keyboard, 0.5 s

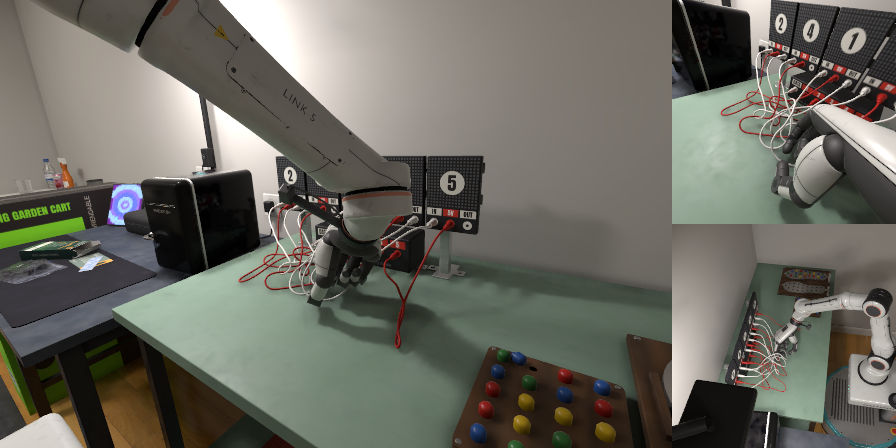R -55 303 562, -41 91 7, 17 0 99, 4, tips 24 49 155, 25 86 156, 9 61 106, -14 57 94, -30 55 84. Base. Camera 1097, -2 28 96, 100 6 0

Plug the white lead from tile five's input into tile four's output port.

> a2 f19 w4 q1 x1 index 0 -1 0
